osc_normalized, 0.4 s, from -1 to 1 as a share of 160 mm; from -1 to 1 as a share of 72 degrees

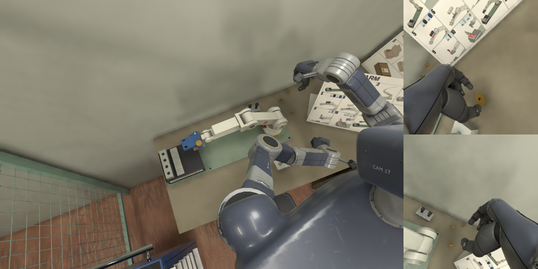R 474 -217 363, 1 0 -100, 99 -17 1, 19, tips 14 23 124, 15 71 126, 7 43 74, -9 40 66, -22 39 59. L 242 -300 46, 0 0 -100, -71 71 0, 21, tips 15 -21 124, 15 -73 126, 6 -43 74, -10 -40 66, -22 -39 60. Base. Camera 98 245 1065, 41 -3 -91, -34 -93 -13

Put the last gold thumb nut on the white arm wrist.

[0.000, 0.000, 0.000, 0.000, 0.000, 0.000, 0.61, 0.000, 0.000, 0.000, 0.000, 0.000, 0.000, 0.000, 0.000, 0.000, 0.000, 0.000, 0.000, 0.000, 0.000, 0.000, 0.002, 0.014, -0.139, 0.000, 0.000, 0.000, 0.55, 0.000, 0.000, 0.000, 0.000, 0.000, 0.000, 0.000, 0.000, 0.000, 0.000, 0.000, 0.000, 0.000, 0.000, 0.000, 0.000, 0.000, 0.000]
